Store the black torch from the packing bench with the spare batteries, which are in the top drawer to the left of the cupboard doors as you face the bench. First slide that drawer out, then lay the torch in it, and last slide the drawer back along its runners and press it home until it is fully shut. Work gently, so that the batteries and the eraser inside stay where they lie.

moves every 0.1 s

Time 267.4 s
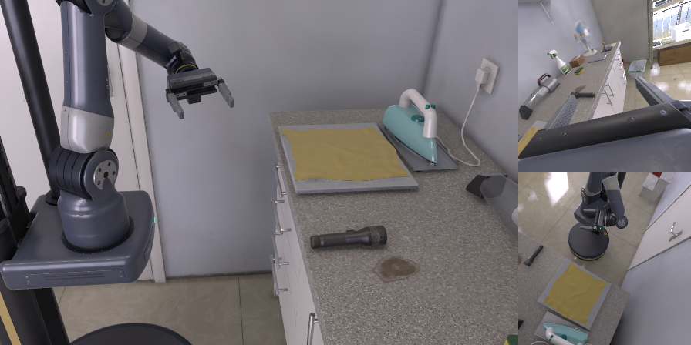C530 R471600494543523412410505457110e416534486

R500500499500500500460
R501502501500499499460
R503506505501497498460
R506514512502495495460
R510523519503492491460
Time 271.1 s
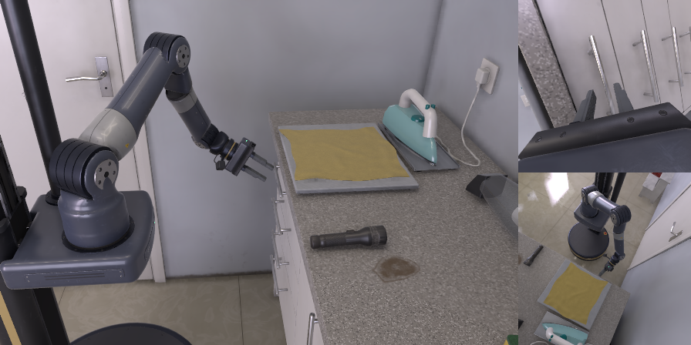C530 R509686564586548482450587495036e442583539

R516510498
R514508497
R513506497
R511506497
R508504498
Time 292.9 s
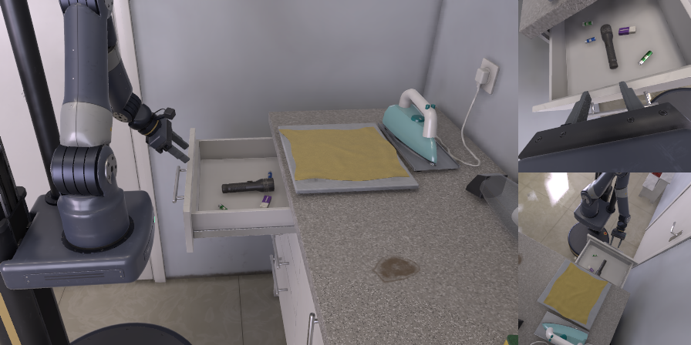C530 R443664556563574523517516403055e408542509

R455521496496494498500
R464533496494496497500
R477543497492500497500
R490548497492504497500
R500545497494506497500
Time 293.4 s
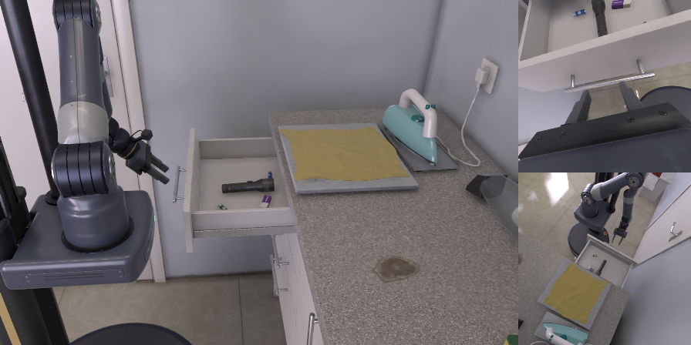C530 R430686555567573514518503402055e394557527

R506537497496506497500
R509525498499506498500
R509515499500505499500
R505506500
hold
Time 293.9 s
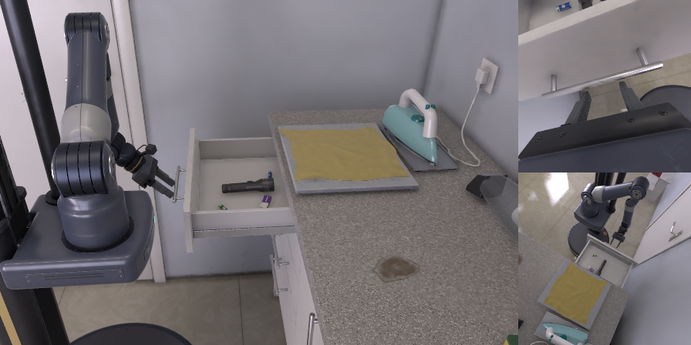C530 R433696555570571507510500401055e393570539

hold
R501499499
R502499499
R504500499
R505500500
R505499500
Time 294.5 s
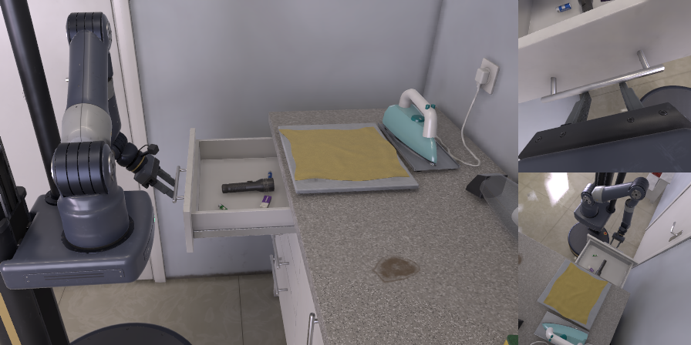C530 R435696555570571507510500401055e395570539

R506499500
R507500500
R508500500
R509499500
R510499500
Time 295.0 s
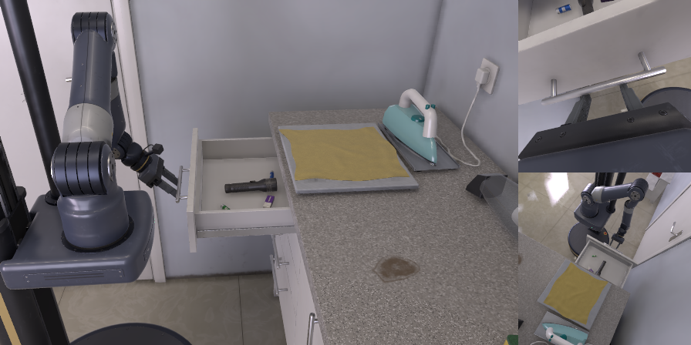C530 R438696555570571507510500401055e398570539

R511499500
R512499500
R514499500
R516499501
R518499501
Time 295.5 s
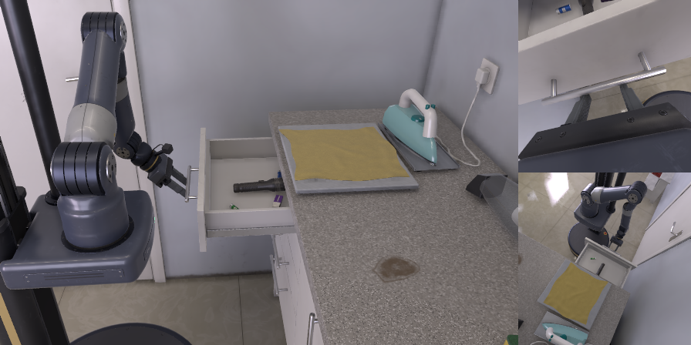C530 R446696556570571507510500401055e404570540

R519499501
R520499501
R521499501
R523499502
R524499502
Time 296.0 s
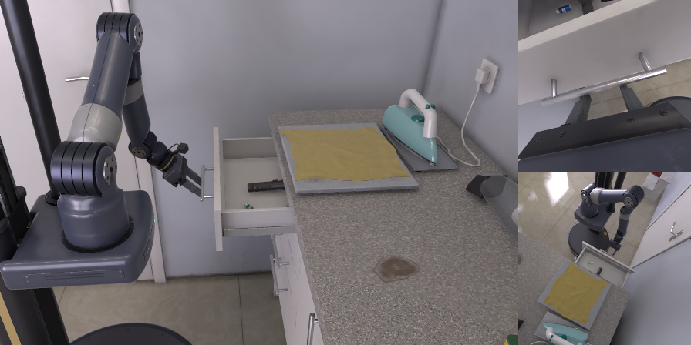C530 R457696557570571507510500401055e413570539

R526499502
R528499502
R530499502
R531499503
R532499503
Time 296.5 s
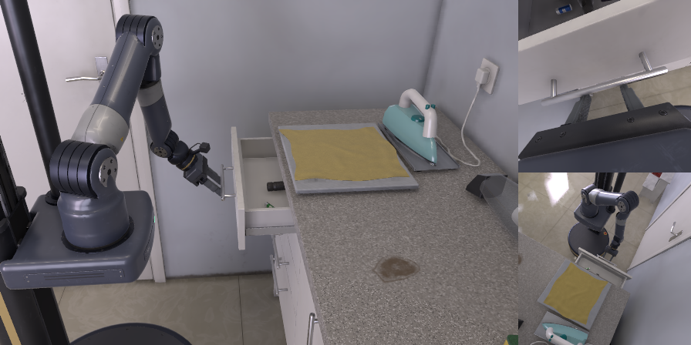C530 R474696558570571507510500400055e426571538

R532498503
R531498502
R530498502
R528498502
R526498502
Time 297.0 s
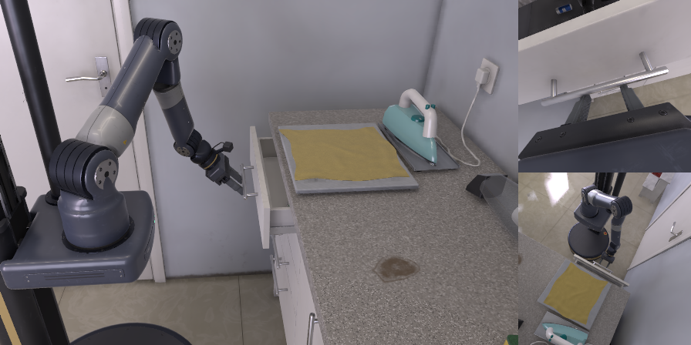C530 R490696560570571507510500401055e438572535

R525498502
R524498502
R522498502
R520498502
R518498502
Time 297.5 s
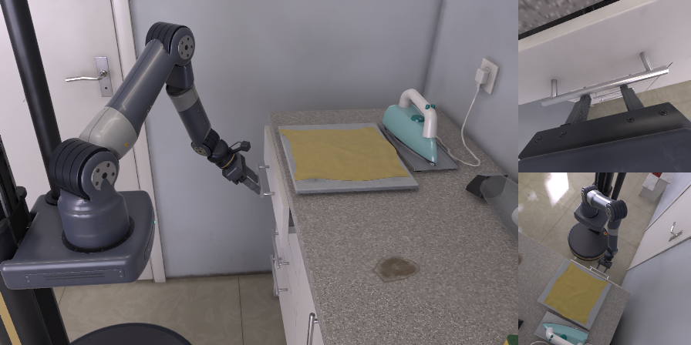C530 R503696561570571507510500400056e445574532

R517498502
R515498501
R515498501
R513498501
R511498501
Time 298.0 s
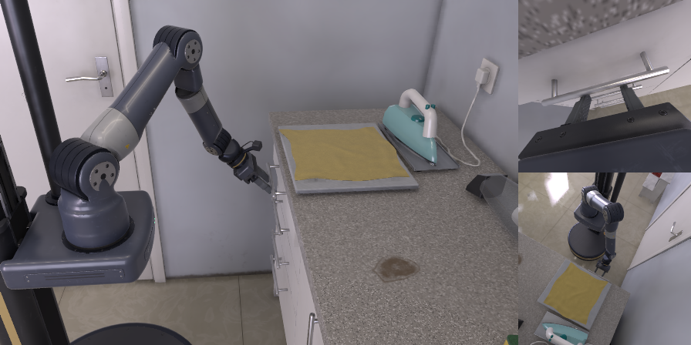C530 R511696562570571507510500400055e450576530

R509498501
R507498501
R506498501
R505498500
R505499499
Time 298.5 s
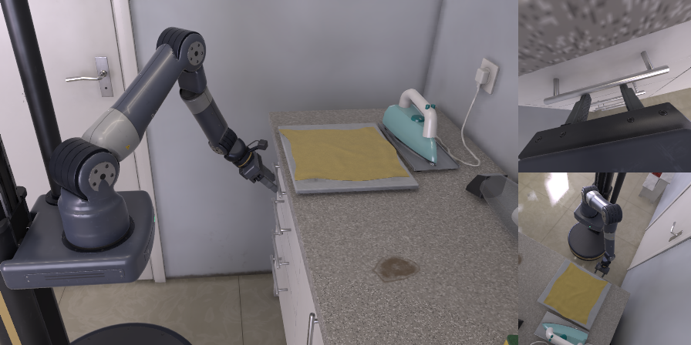C530 R515696563570571507510500401055e452577530

R504500499
R504500499
R505499500
R505498500
R505498500
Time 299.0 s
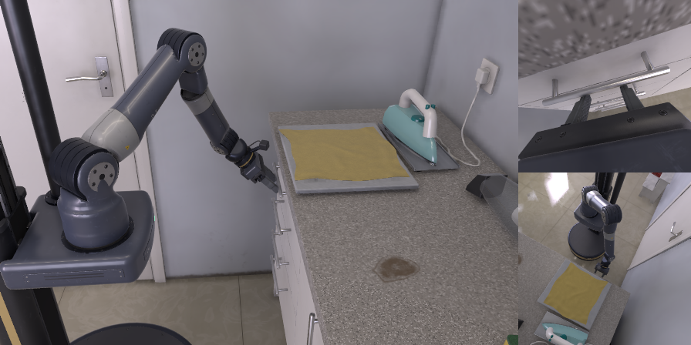C530 R516696563570571507510500400055e453577529

hold
hold
R501498499
R495498499501500499540
R483495497501500499540
R471492496500500500540
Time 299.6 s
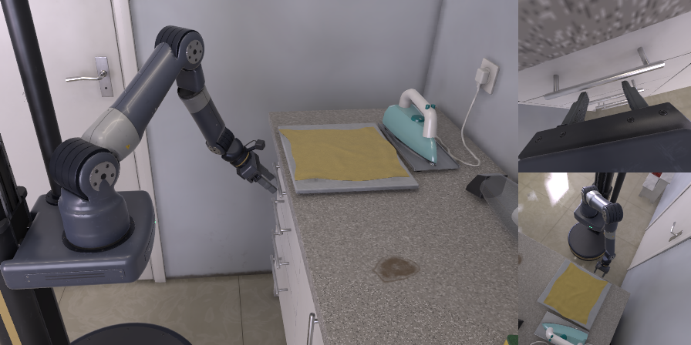C530 R513695562570571507509501400064e451576530

R466485496499500500540
R465478496500500500537
R467477495
R473481496
R482487497
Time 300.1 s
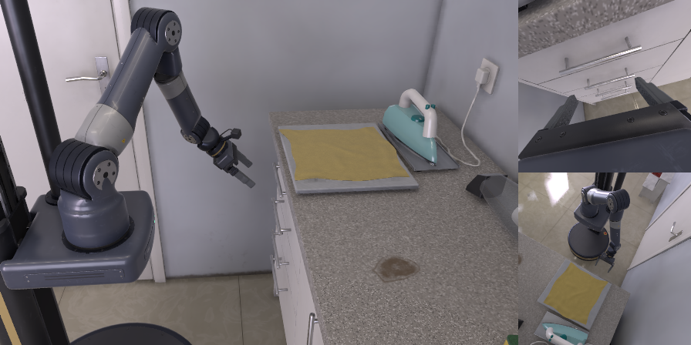C530 R495685561570571507510501400109e439565528

R489492498
R495496499
hold
R500500499
hold
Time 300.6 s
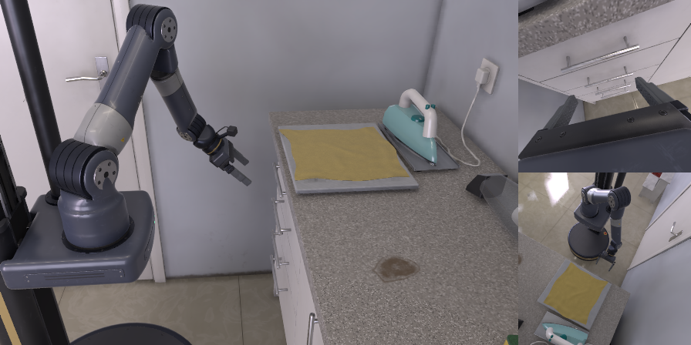C530 R492683560570571507509500400110e436563527

hold
hold
hold
hold
hold
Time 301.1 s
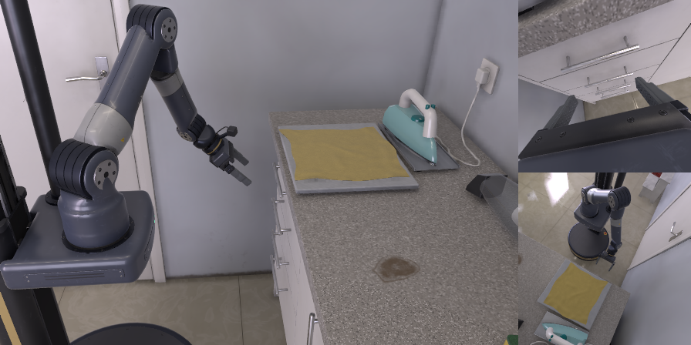C530 R492683560570571507509500400110e436563527

hold
hold
hold
hold
hold
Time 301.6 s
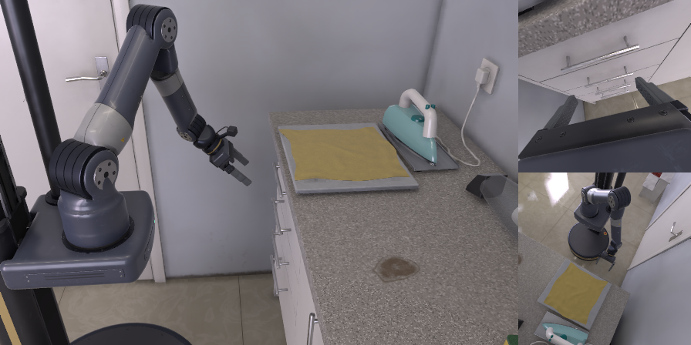C530 R492683560570571507509500400110e436563527

done
